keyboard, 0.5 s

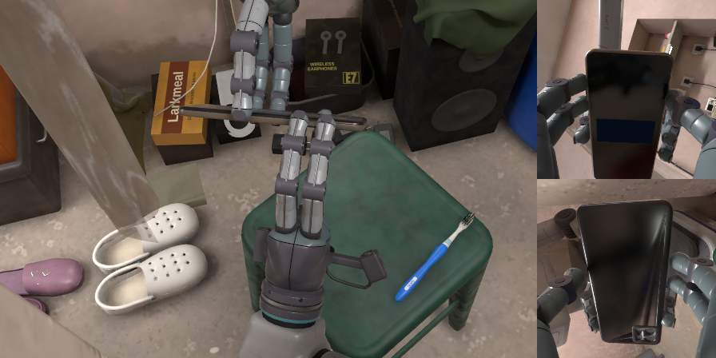R -57 459 332, -15 54 -83, 11 84 53, 81, tips 0 -50 146, 12 48 147, -12 48 147. L -1 467 307, 20 -61 77, 13 79 60, 70, tips 0 45 145, 12 -42 146, -12 -42 146. Camera 1322, -9 87 48, 100 10 0

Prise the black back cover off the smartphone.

R> a1 f1 s1 x8 thumb 0 1 0 index 0 -6 0 middle 0 -7 0 L> x15
